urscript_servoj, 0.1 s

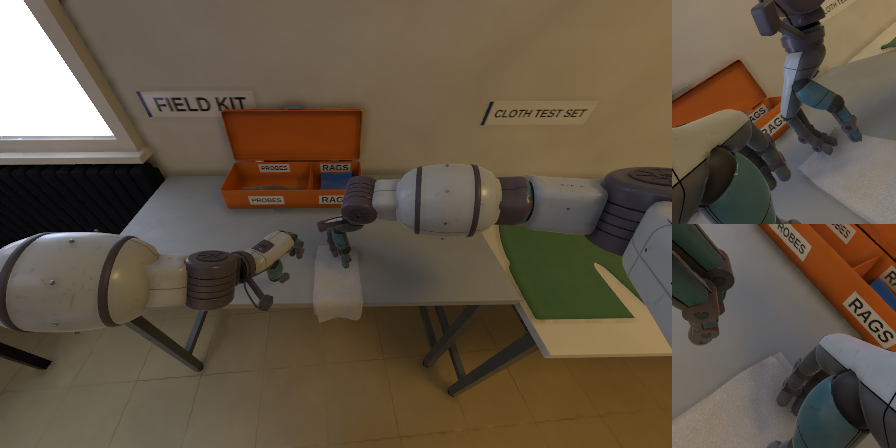R joints 102 35 -99 108 61 -66 57, 642 -15 861, -28 -10 -95, 88 37 -30, 40, tips 21 28 153, 30 89 154, 6 89 155. L joints 103 62 -112 135 5 -50 85, 580 124 908, 28 -14 -95, -87 38 -32, 45, tips 22 -25 153, 30 -91 154, 6 -91 154. Torso joints 482. Base. Head 0 45. Camera 196 1 1448, 71 0 -71, 0 -100 0
servoj([1.7832, 0.6191, -1.7365, 1.8809, 1.0572, -1.1471, 0.9993]) # right
rq_move(169) # right
set_thumb([0.021, 0.028, 0.153]) # right
set_index([0.030, 0.089, 0.154]) # right
set_middle([0.006, 0.089, 0.155]) # right
servoj([1.7917, 1.0831, -1.9499, 2.3538, 0.0856, -0.8724, 1.4908]) # left
rq_move(158) # left
set_thumb([0.022, -0.025, 0.153]) # left
set_index([0.030, -0.091, 0.154]) # left
set_middle([0.006, -0.091, 0.154]) # left
set_torso([0.482])
set_base([0.000, 0.000, 0.0000])
set_head([0.0012, 0.7864])

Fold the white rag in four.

servoj([1.7806, 0.6136, -1.7401, 1.8787, 1.0549, -1.1581, 0.9951]) # right
rq_move(158) # right
set_thumb([0.021, 0.025, 0.153]) # right
set_index([0.030, 0.091, 0.154]) # right
set_middle([0.006, 0.091, 0.155]) # right
servoj([1.7784, 1.0903, -1.9496, 2.3573, 0.0523, -0.8685, 1.4940]) # left
rq_move(157) # left
set_thumb([0.021, -0.026, 0.153]) # left
set_index([0.030, -0.090, 0.154]) # left
set_base([0.000, 0.000, -0.0002])
